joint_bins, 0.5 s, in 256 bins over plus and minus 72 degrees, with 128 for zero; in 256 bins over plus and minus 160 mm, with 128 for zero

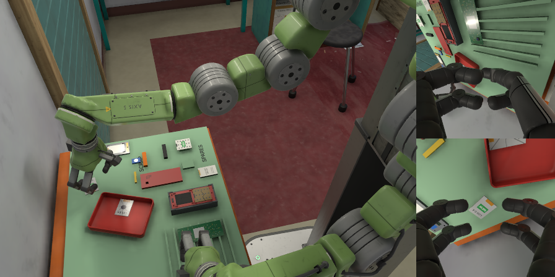R joints -6 24 40 34 139 113 87, 650 -154 898, 11 -6 -99, 47 88 0, 40, tips 19 -28 130, 18 28 131, -18 28 131, -18 -28 130. L joints 18 -25 46 95 98 -142 -41, 430 141 946, 20 -61 -77, 16 79 -59, 0, tips 0 0 147, 18 -11 108, -18 -11 109, -18 11 109. Torso joints 747. Base. Camera 434 463 1664, -11 -67 -73, -98 18 -2

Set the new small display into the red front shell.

133 160 96 118 127 123 200 81 128 128 128 128 128 128 128 128 128 128 128 128 128 127 130 127 127 129 127 1 128 128 128 128 128 128 128 128 128 128 128 128 128 128 128 128
